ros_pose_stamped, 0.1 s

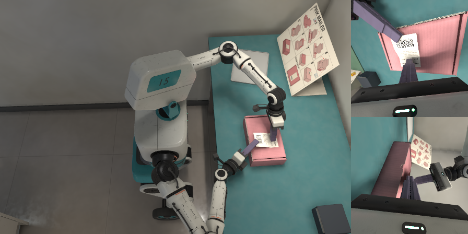R 465 -41 978, 71 69 -17, 16 8 98, 0. L 554 -18 970, 10 -34 -93, -2 94 -34, 0. Base. Camera 149 -613 2329, -4 47 -88, 100 -1 -5
right_pose: {position: {x: 0.4653, y: -0.0406, z: 0.9781}, orientation: {x: 0.318, y: 0.695, z: 0.601, w: 0.234}}
right_gripper: {position: 0.0002}
left_pose: {position: {x: 0.5541, y: -0.0179, z: 0.9696}, orientation: {x: -0.017, y: 0.983, z: -0.174, w: 0.046}}
left_gripper: {position: 0.0000}
base: {forward: 0.0000, left: 0.0000, turn_left: 0.000}

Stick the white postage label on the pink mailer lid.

right_pose: {position: {x: 0.4652, y: -0.0408, z: 0.9782}, orientation: {x: 0.317, y: 0.695, z: 0.601, w: 0.233}}
right_gripper: {position: 0.0132}
left_pose: {position: {x: 0.5543, y: -0.0178, z: 0.9659}, orientation: {x: -0.017, y: 0.984, z: -0.173, w: 0.046}}
base: {forward: -0.0002, left: 0.0000, turn_left: 0.000}
